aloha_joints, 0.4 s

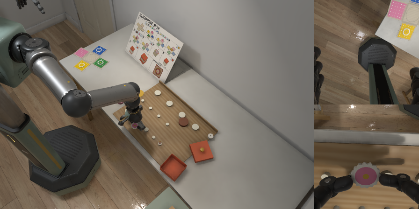R joints 80 121 -111 108 -60 -3 3, 149 -628 87, 0 0 -100, 30 95 0, 34, tips 0 -28 129, 23 87 140, 0 24 130, -23 86 141. L joints 131 39 -108 117 -84 32 -105, 448 183 396, 0 0 -100, 0 -100 0, 126, tips 0 76 145, 23 -74 147, 0 -74 147, -23 -74 147. Torso joints 808. Base. Camera -424 -1010 1252, 53 23 -82, 42 -91 1
[2.290, 0.680, -1.890, 2.046, -1.460, 0.558, -1.834, 1.00, 0.000, 0.076, 0.145, 0.023, -0.074, 0.147, 0.000, -0.074, 0.147, -0.023, -0.074, 0.147, 1.388, 2.112, -1.933, 1.886, -1.043, -0.060, 0.045, 0.27, 0.000, -0.028, 0.129, 0.023, 0.087, 0.140, 0.000, 0.024, 0.130, -0.023, 0.086, 0.141, 0.808, 0.000, 0.000, 0.000]

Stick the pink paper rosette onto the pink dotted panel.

[2.289, 0.682, -1.889, 2.050, -1.458, 0.556, -1.831, 1.00, 0.000, 0.076, 0.145, 0.023, -0.074, 0.147, 0.000, -0.074, 0.147, -0.023, -0.074, 0.147, 1.420, 1.912, -1.923, 2.086, -1.106, -0.191, 0.130, 0.15, 0.000, -0.025, 0.128, 0.023, 0.087, 0.140, 0.000, 0.020, 0.130, -0.023, 0.088, 0.140, 0.809, 0.000, 0.000, 0.000]
